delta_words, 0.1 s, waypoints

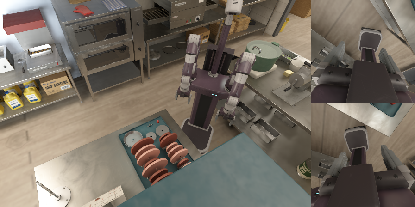R 219 1114 1031, 0 100 0, -91 0 41, 94. L 497 1110 813, 0 100 0, -91 0 41, 94. Base. Camera 1398, 0 75 67, 100 0 0

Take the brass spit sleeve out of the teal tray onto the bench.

R left 1 down 1 near 1 tipaway 0 L left 1 near 1 tipaway 0 B492502528
